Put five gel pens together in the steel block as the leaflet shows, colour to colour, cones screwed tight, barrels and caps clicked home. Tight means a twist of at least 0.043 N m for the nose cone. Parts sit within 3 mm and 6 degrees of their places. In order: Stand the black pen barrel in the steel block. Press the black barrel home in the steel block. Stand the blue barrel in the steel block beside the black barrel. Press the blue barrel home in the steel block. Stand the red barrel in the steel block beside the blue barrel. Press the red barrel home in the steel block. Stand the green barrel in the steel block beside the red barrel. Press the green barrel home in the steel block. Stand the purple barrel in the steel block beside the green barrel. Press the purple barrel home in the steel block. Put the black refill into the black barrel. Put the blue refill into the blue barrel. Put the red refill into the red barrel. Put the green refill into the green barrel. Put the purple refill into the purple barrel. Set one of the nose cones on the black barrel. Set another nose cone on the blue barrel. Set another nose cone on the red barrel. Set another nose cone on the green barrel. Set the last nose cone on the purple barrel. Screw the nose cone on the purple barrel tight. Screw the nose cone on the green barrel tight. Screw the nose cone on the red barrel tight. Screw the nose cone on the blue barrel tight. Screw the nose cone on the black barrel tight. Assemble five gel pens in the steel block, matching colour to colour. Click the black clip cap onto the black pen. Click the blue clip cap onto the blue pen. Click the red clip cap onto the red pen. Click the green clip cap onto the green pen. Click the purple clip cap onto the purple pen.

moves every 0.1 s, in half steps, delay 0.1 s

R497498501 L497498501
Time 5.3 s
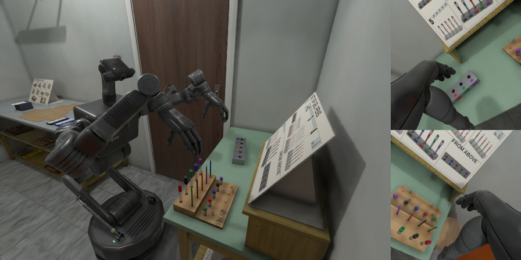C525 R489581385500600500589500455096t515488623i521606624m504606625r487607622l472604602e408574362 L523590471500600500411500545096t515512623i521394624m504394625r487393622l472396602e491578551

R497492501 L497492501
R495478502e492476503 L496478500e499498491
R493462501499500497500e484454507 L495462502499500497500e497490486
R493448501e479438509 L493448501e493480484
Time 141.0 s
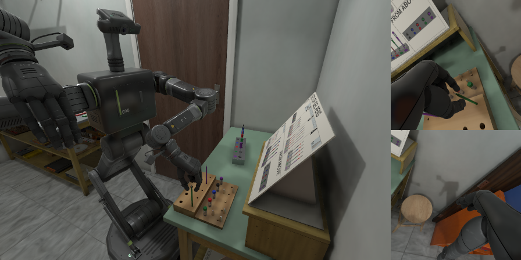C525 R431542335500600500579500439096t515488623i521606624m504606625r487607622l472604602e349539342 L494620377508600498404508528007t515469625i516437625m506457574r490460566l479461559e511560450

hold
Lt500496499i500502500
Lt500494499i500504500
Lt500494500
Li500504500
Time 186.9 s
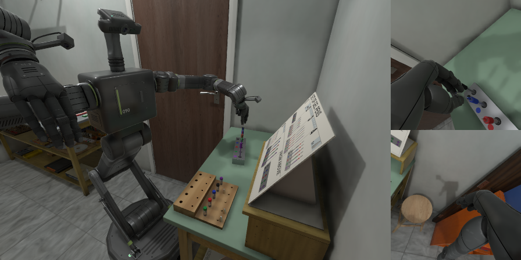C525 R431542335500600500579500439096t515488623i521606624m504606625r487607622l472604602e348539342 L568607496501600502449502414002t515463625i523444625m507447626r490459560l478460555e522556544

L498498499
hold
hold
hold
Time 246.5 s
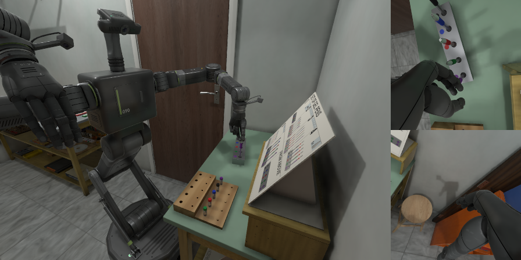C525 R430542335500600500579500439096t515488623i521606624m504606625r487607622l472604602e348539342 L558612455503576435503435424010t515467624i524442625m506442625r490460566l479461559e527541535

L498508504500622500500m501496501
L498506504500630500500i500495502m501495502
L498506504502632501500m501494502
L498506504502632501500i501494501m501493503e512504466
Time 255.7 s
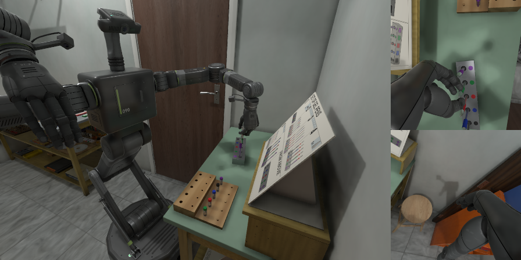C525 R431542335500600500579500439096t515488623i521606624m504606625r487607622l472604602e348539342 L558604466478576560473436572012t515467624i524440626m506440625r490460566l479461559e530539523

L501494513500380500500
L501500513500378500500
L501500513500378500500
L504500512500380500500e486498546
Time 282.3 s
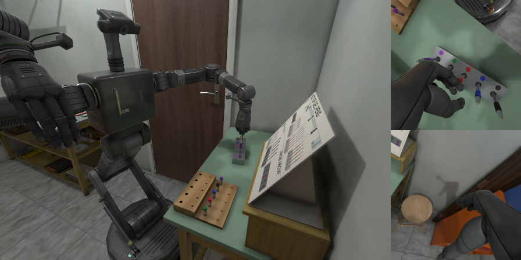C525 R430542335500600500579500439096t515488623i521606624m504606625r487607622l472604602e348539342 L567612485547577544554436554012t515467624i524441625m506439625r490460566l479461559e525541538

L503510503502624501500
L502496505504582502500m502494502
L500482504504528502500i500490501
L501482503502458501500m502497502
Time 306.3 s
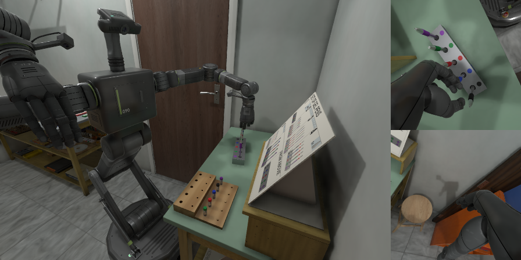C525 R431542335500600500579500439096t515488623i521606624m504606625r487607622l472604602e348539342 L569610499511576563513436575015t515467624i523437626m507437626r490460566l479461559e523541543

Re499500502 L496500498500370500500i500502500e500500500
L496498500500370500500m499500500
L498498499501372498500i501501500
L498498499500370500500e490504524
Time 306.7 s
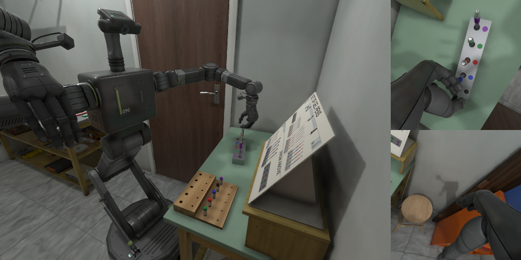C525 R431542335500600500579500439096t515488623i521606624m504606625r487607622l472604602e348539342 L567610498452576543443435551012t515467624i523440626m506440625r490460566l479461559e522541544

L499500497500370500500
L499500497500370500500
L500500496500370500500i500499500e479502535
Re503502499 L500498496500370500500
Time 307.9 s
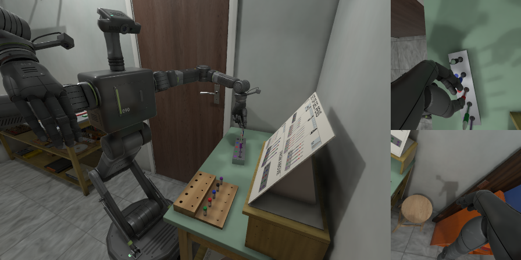C525 R431542336500600500579500439096t515488623i521606624m504606625r487607622l472604602e348539342 L570610493516576437519435426012t515467624i524440625m506440625r490460566l479461559e513544558

hold
hold
L500516500
L500530500500508500500
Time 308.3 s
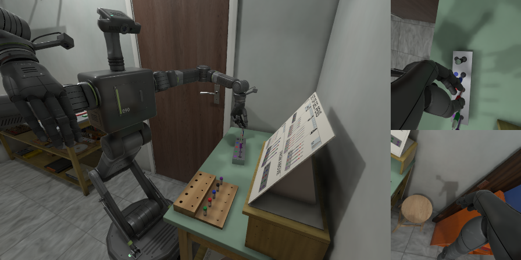C525 R431542335500600500579500439096t515488623i521606624m504606625r487607622l472604602e348539342 L570610493525576440530435430012t515467624i524440625m506440625r490460566l479461559e513544558

L498528499500550500500
L498514499502596501500
L497510501502622501500m501495502
L497508501502630501500i501494502m501494503
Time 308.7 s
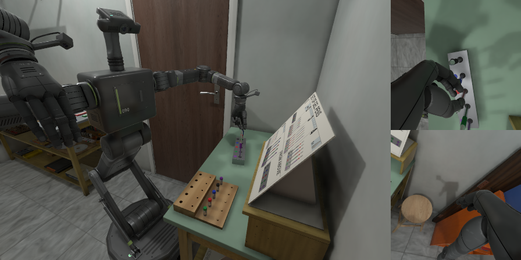C525 R430542335500600500579500439096t515488623i521606624m504606625r487607622l472604602e348539342 L569613493506576436506435424007t515467624i523444624m506445623r490460566l479461559e513545558

L497508501500632500500m502493503e520494478
L497508501499632502500i500493502m502492503e524490469
L499508502500632500500i500492502m502491503
L498510504502632501500i500492502m501490504
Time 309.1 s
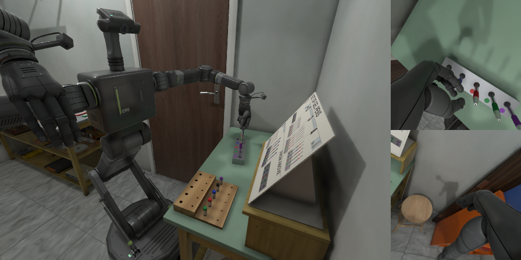C525 R430542335500600500579500439096t515488623i521606624m504606625r487607622l472604602e348539342 L567613493454576454445436447008t515467624i524444624m506444624r490460566l479461559e517544553

L498510504502634501500i500491502
L498510506502632501500m502490504
L500510506500632500500i500491502m502490504e518500471
L500510506501632503500e516498472
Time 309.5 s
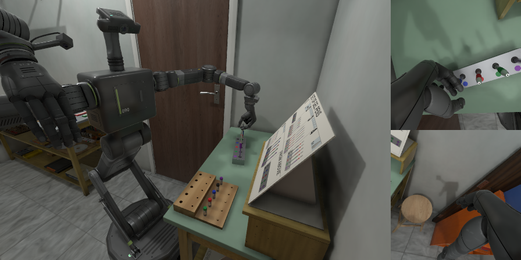C525 R430542335500600500579500439096t515488623i521606624m504606625r487607622l472604602e348539342 L566613496438577515425436518010t515467624i524442625m506442625r490460566l479461559e522544545

L500512504501632503500i500491502m502490503e511496479
L500512504502632501500i500491502m502490503e505498489
L502512505502632501500e502502496
L502512505502632501500i500490503m502490504e499502502
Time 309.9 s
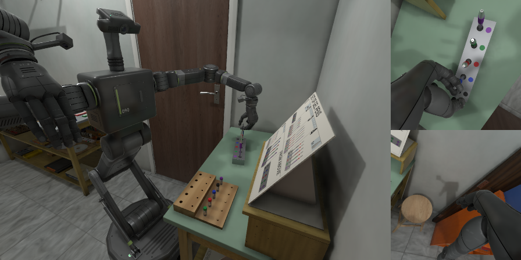C525 R430542335500600500579500439096t515488623i521606624m504606625r487607622l472604602e348539342 L568613498473577558466436569011t515467624i524441625m506441625r490460566l479461559e523543542

L502512505501632503500e498502506
L502512505501632503500
L502514505504632502500i499491502m502490503
L503514503504632502500i499491502
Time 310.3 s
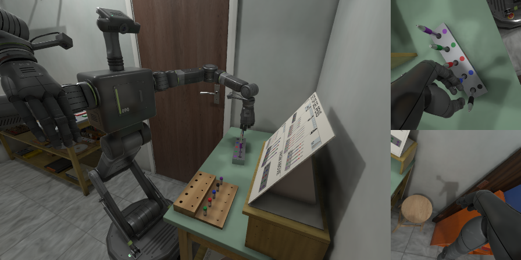C525 R430542335500600500579500439096t515488623i521606624m504606625r487607622l472604602e348539342 L570612498529577557533436570012t515467624i524440626m506440626r490460566l479461559e522543545

L503514503504632502500m502491502
L503512503502624501500e483502530
L503496503502582501500
L501482503502528501500
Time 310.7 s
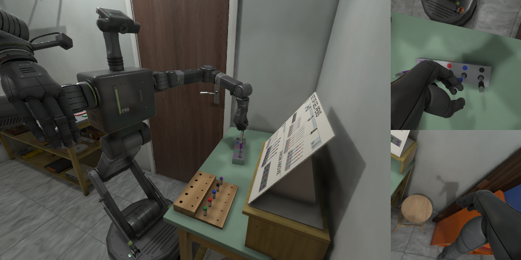C525 R430542335500600500579500439096t515488623i521606624m504606625r487607622l472604602e348539342 L572612496561576522571435527012t515467624i524440626m506439625r490460566l479461559e519544550

L501482503502458501500i499494501m502495502
L501490503502406501500i499499499m502499501
L497496501500378500500i499502499m501503500
L496496500500372500500i499503499m500505499e519492469
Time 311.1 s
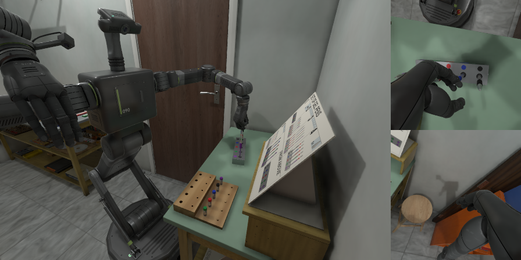C525 R431542336500600500579500439096t515488623i521606624m504606625r487607622l472604602e348539342 L572610498556576532567436538020t515467624i524432627m507431628r490460566l479461559e520543549

L496498500500370500500i500503499m500507498
L497498501500368500500i500503499m500507497
L497500501500370500500i500503499m499505498
L497498501500370500500i500502500e502496496
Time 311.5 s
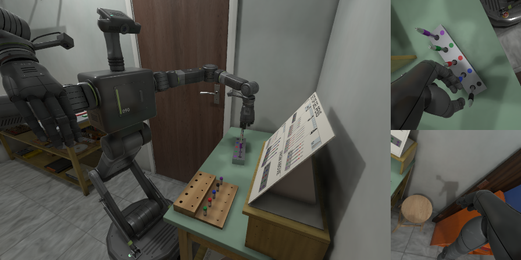C525 R431542335500600500579500439096t515488623i521606624m504606625r487607622l472604602e348539342 L570610499510576564513436575014t515467624i523437626m508438626r490460566l479461559e523542544

L496498498500370500500i500502500
L497498497501370498500
L496500498501372498500
L496498498500370500500e488498523
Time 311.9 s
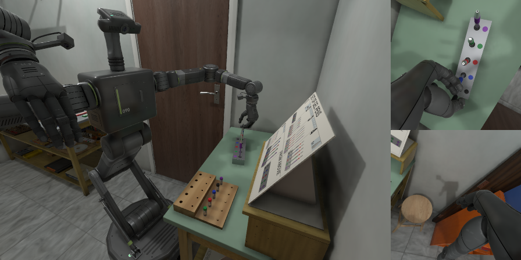C525 R431542335500600500579500439096t515488623i521606624m504606625r487607622l472604602e348539342 L567610498457576548449435557012t515467624i523440625m507440625r490460566l479461559e523542543

L498500499500370500500
L500498496500370500500
L499500497500370500500
L501498498500370500500
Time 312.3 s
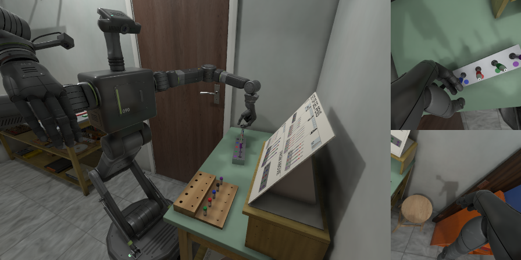C525 R431542335500600500579500439096t515488623i521606624m504606625r487607622l472604602e348539342 L566610496436576496424436496011t515467624i523440625m507440625r490460566l479461559e520543548

L501498498500370500500
L502498496500370500500e482502529
L502498496500372500500
L503498497499370502500
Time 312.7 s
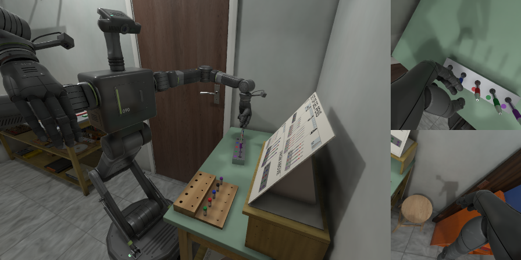C525 R431542335500600500579500439096t515488623i521606624m504606625r487607622l472604602e348539342 L567610493463577448455436438011t515467624i523440625m507440625r490460566l479461559e515544555

L503500499499370502500
L503500499499378502500
L503500499500418500500
hold
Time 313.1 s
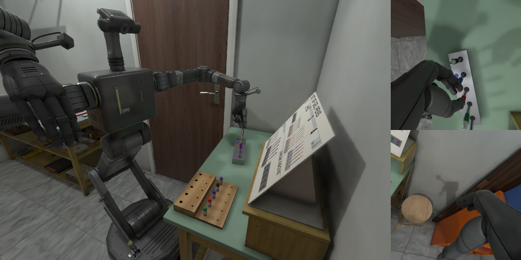C525 R431542335500600500579500439096t515488623i521606624m504606625r487607622l472604602e348539342 L569610493516576437519435426011t515467624i523440625m506440625r490460566l479461559e513545558

hold
hold
L500516500
L500530500500508500500
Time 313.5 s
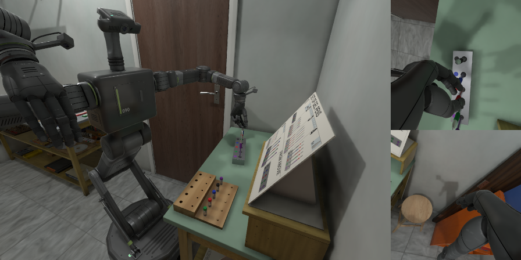C525 R431542335500600500579500439096t515488623i521606624m504606625r487607622l472604602e348539342 L570610493525576440530435430011t515467624i523440625m506440625r490460566l479461559e513545558

L500528500502550501500m500499500e506498496
L498516499502596501500e507496492
L497508501500622500500i501495501m500494502e511494489
L497508501499630502500i501495502m501493503
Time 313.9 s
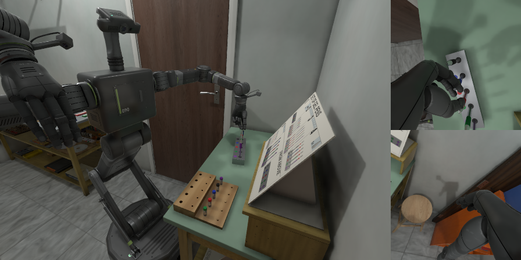C525 R430542335500600500579500439096t515488623i521606624m504606625r487607622l472604602e348539342 L568613493492576436490436424007t515467624i523444624m506445623r490460566l479461559e514545557

L499508502500632500500i501494502m501492504
L497508501500632500500i500494502m501492504
L497508503500630500500i500493502m501491504
L497508503502630501500i500493502m501490504e526494463
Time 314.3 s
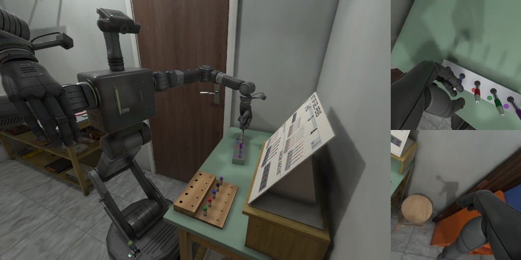C525 R430542335500600500579500439096t515488623i521606624m504606625r487607622l472604602e348539342 L567613494449576460439435454008t515467624i524443625m506444624r490460566l479461559e517544553

L498510504502632501500i500492502e524494462
L498510504500632500500m502489504e520496467
L500510504500632500500e516502472
L500510506502632501500i500491502m502490503e515500474
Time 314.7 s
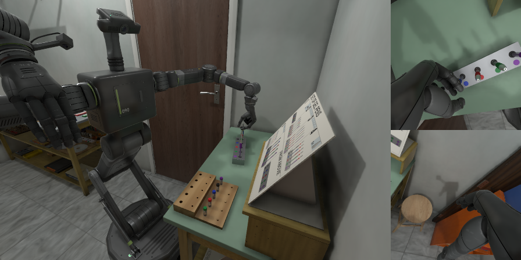C525 R430542335500600500579500439096t515488623i521606624m504606625r487607622l472604602e348539342 L566613496438577514425436518010t515467624i524442625m506442625r490460566l479461559e521543546

L500510504502632501500m502490503e510500480
L502510505501632503500e505500489
L502510505501632503500i500491502e502500494
L502512505502632501500m502491503e499502502
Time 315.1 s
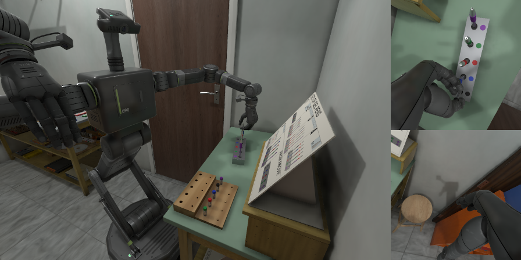C525 R430542335500600500579500439096t515488623i521606624m504606625r487607622l472604602e348539342 L568613498473577558467436570011t515467624i524441625m506440625r490460566l479461559e523543542

L503512503502632501500e497502507
L503512503502632501500e491504516
L503512503504632502500i500491501e490502520
L503512503504632502500
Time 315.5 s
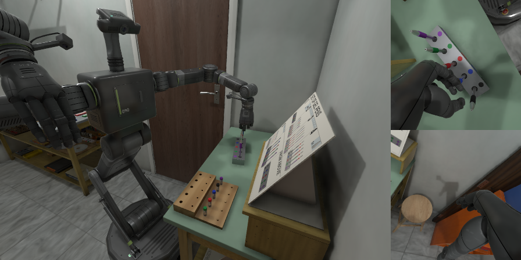C525 R430542335500600500579500439096t515488623i521606624m504606625r487607622l472604602e348539342 L570613498529577557532436570012t515467624i524441625m506439625r490460566l479461559e523543544

L501512503503632503500
L501508503501624503500i500491502
L503494503502582501500
L503480503502528501500m502493502
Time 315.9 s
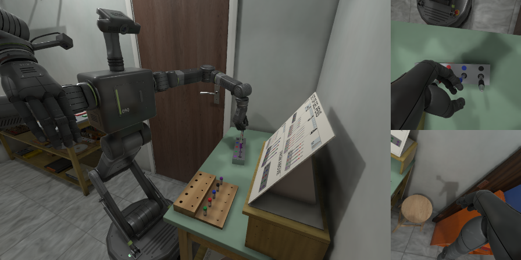C525 R430542335500600500579500439096t515488623i521606624m504606625r487607622l472604602e348539342 L572612496562577517573436521013t515467624i524439625m506438626r490460566l479461559e519544550

L501482503502458501500m502496501
L500490500502406501500i499500501m501500500e517488474
L498496499500378500500i499503500m500503499e520488467
L497496501500372500500i499504500m500504499
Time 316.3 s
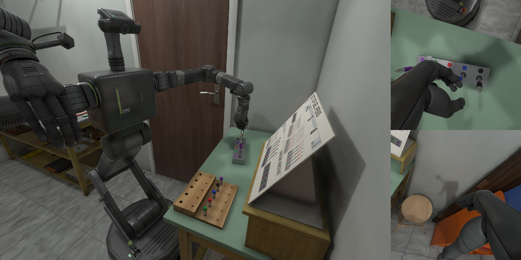C525 R431542335500600500579500439096t515488623i521606624m504606625r487607622l472604602e348539342 L572610498552577538562436544019t515467624i524433627m508432628r490460566l479461559e520543549

L496498500500370500500i499504499m500505499
L497500501500370500500i499503499m499505499
L497500501500370500500i500503499m499504499e508496486
L497498501500370500500i500502499
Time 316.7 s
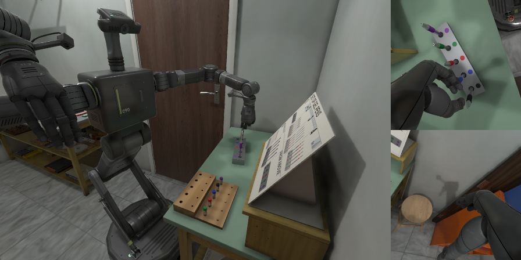C525 R431542335500600500579500439096t515488623i521606624m504606625r487607622l472604602e348539342 L569610499503577564505436577014t515467624i523438626m507438626r490460566l479461559e523542544

L496498498501370498500
L496498498501370498500
L496498498500370500500i501500500e491500518
L496498498500370500500
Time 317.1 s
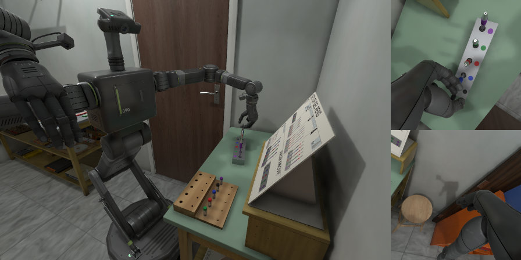C525 R431542335500600500579500439096t515488623i521606624m504606625r487607622l472604602e348539342 L566610498448577538438436545012t515467624i523440625m507440626r490460566l479461559e522543544

L499500497500370500500
L499500497500370500500
L499498497500370500500e479500537
L499498497500370500500
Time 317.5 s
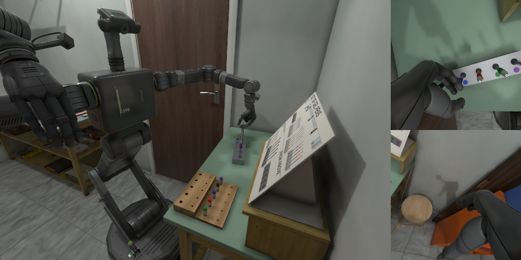C525 R431542335500600500579500439096t515488623i521606624m504606625r487607622l472604602e348539342 L566610495438577483426436480012t515467624i524440625m507440626r490460566l479461559e519543550

L502498496500370500500
L502500496500368500500
L503498497499370502500
L503498499499370502500
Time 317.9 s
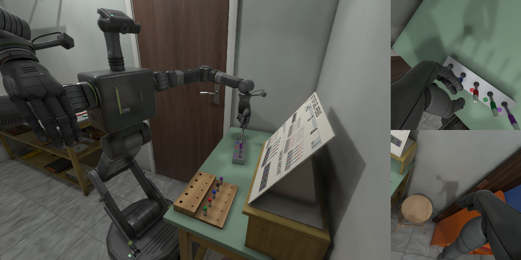C525 R431542335500600500579500439096t515488623i521606624m504606625r487607622l472604602e348539342 L568610493475576441469435430012t515467624i524440625m507440626r490460566l479461559e514544557

L503498499499370502500
L503500499500378500500e496496505
L503500499500418500500
hold
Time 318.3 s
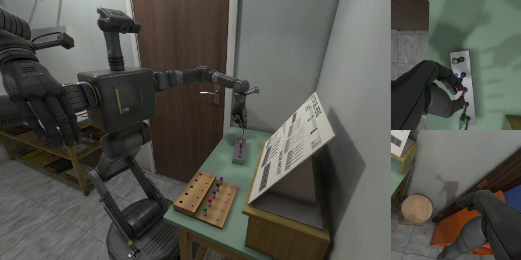C525 R431541335500600500579500439096t515488623i521606624m504606625r487607622l472604602e347538342 L570610493524576440527435429012t515467624i524440625m507440626r490460566l479461559e513544558

L500500500501492503500
hold
L502498501500500500500
hold
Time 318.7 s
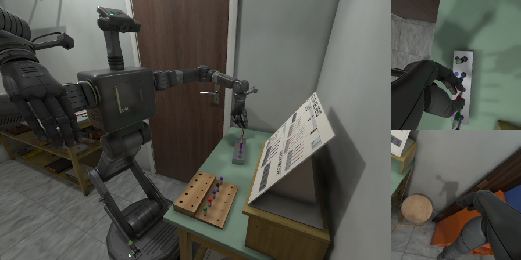C525 R431542335500600500579500439096t515488623i521606624m504606625r487607622l472604602e347538342 L570610493525577441530436430012t515467624i524440625m507440626r490460566l479461559e513544558

L500502500
L501516498
L500530500500508500500
L500526500500550500500
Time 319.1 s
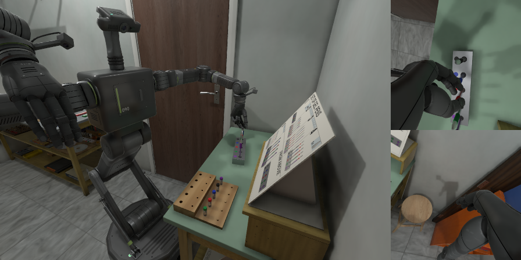C525 R430542335500600500579500439096t515488623i521606624m504606625r487607622l472604602e347538342 L570612493525576440530435430011t515467624i524440625m506441625r490460566l479461559e513544558

L498514499500596500500m500498500
L497508501500624500500m500495501
L497508501502632501500i500496502m500494502
L497506501502632501500i500495502m501492503e521494476
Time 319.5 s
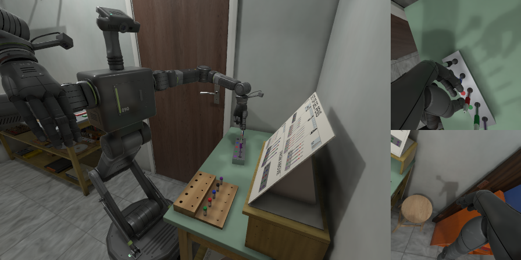C525 R430542335500600500579500439096t515488623i521606624m504606625r487607622l472604602e347538342 L568613493485576437482435426008t515467624i524444624m506444623r490460566l479461559e514545557

L496506500500632500500i500494502
L497506501500632500500i500493502m501491504
L497508503500632500500i500493502m501491504e525494465
L498508504502632501500i500493502m501491504e523492464
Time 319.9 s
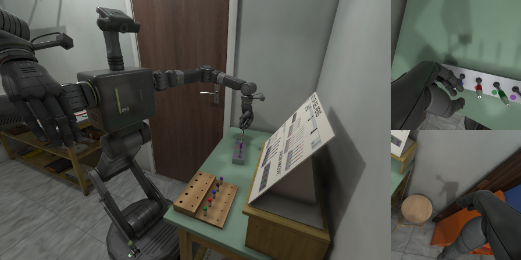C525 R430542335500600500579500439096t515488623i521606624m504606625r487607622l472604602e347538342 L566613495439577479427436476009t515467624i524442625m506443624r490460566l479461559e519544550

L498508504502632501500i500493502m502490504e521494465
L500508504501630503500i500493502m502490504e517502470
L500508504499632502500i500492502e515500474
L500510504499632502500m502491503e510500480
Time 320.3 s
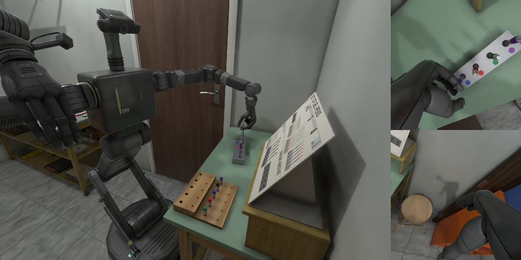C525 R430542335500600500579500439096t515488623i521606624m504606625r487607622l472604602e348539342 L566613497442577528431436534011t515467624i524441626m506441625r490460566l479461559e522543545

L500510504500632500500m502491503e508496486
L500510504502632501500
L502510505502632501500i499492501
L503510503502632501500
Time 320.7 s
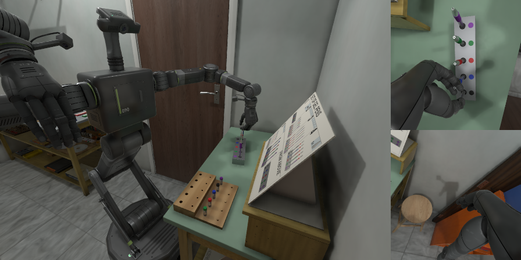C525 R430542335500600500579500439096t515488623i521606624m504606625r487607622l472604602e348539342 L568613498487577562483436575011t515467624i524441626m506440626r490460566l479461559e523542542

L503510503502632501500
L503510503502632501500e489502521
L503512503502632501500m502491502e485500526
L502512501502632501500e484502528
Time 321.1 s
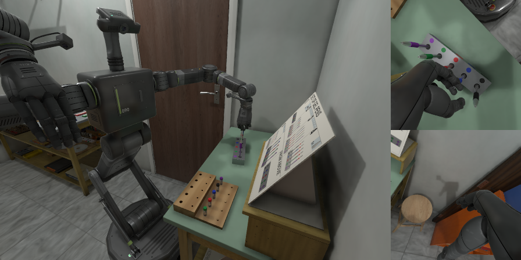C525 R430542335500600500579500439096t515488623i521606624m504606625r487607622l472604602e348539342 L571613498546576545553436555012t515467624i523439625m506440626r490460566l479461559e521543547

L502506501502624501500m502491502
L504486502502582501500
L503466503502536501500
L502466501i500498501m502495502
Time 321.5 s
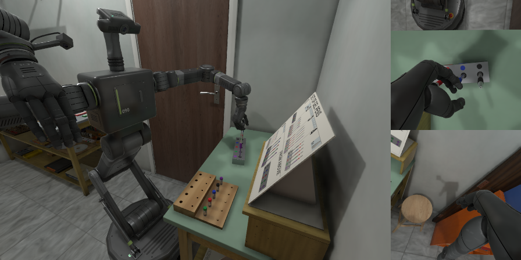C525 R431542335500600500579500439096t515488623i521606624m504606625r487607622l472604602e348539342 L572610497563576512575435516019t515467624i523434627m508433627r490460566l479461559e518543551

Li500501500m501500500
Li501505499m499505499
Li501506499m498508498
hold
